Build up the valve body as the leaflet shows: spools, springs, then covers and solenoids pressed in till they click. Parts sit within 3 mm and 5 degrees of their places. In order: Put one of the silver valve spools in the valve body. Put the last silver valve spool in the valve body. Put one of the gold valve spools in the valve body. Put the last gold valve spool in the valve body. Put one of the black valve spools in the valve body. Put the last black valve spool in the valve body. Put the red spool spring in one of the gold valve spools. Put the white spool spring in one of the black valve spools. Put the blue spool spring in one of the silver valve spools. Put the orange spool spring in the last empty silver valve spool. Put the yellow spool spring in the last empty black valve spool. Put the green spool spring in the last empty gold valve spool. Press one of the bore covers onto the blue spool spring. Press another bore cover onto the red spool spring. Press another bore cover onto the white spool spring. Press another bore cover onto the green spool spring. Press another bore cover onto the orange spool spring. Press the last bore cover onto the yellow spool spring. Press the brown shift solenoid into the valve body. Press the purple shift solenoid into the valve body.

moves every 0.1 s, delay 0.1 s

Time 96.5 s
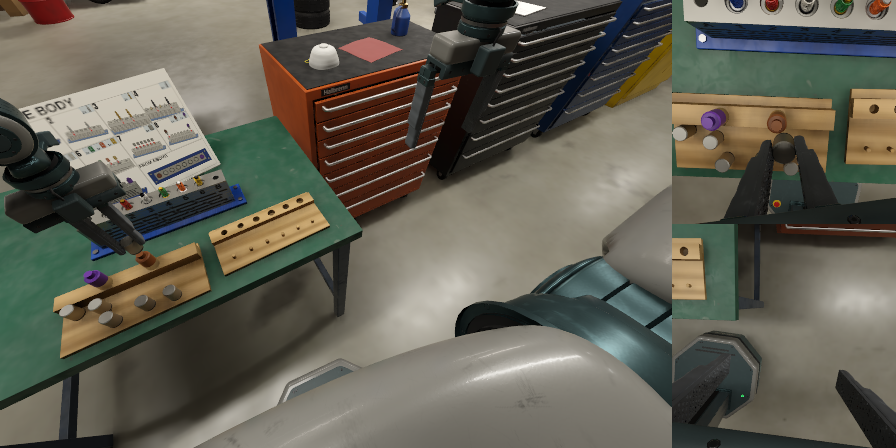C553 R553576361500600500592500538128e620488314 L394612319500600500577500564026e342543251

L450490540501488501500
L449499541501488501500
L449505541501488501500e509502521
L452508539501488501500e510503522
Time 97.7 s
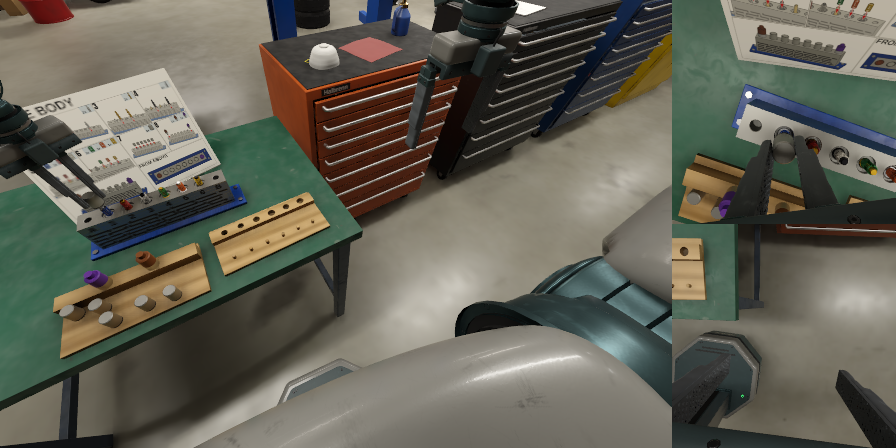C553 R553576361500600500592500538128e621488314 L358610349500600500554500584026e349543264

L500505499
L500510499
L501516499
L501519499
L501520499
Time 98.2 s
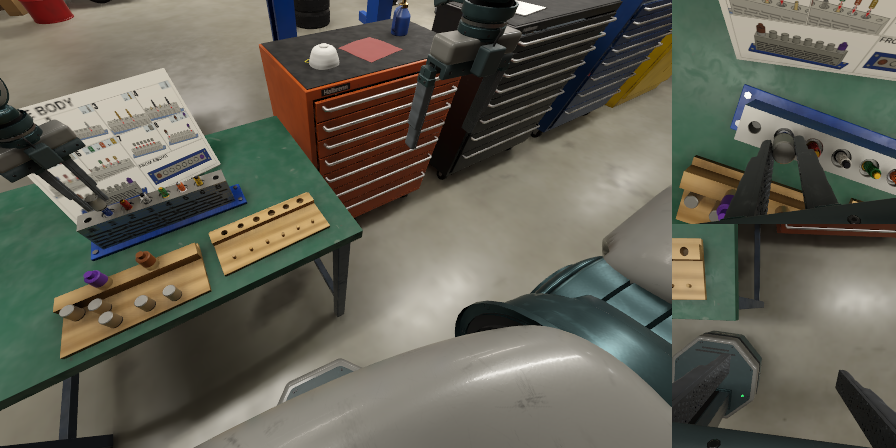C553 R553576361500600500592500538128e621488314 L358613349500600500554500584026e349544264

L500517499
L500514499
L500513499
hold
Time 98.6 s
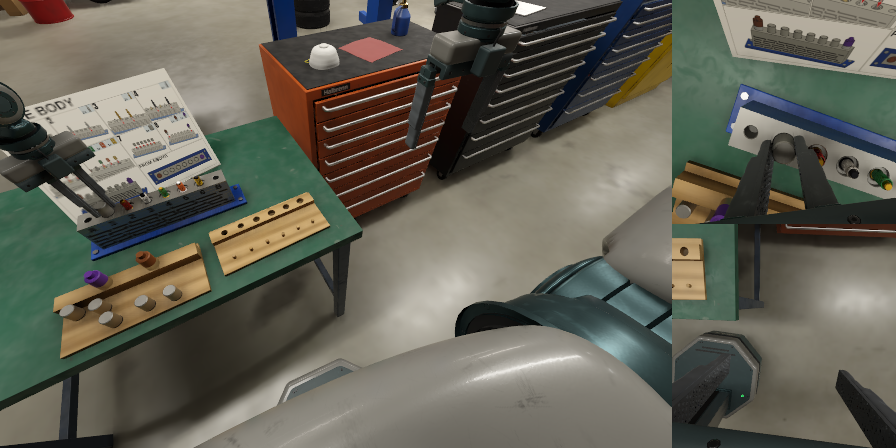C553 R553576361500600500592500538128e620488314 L358619349500600500554500584026e349547264

L500513499500500499500
hold
hold
hold
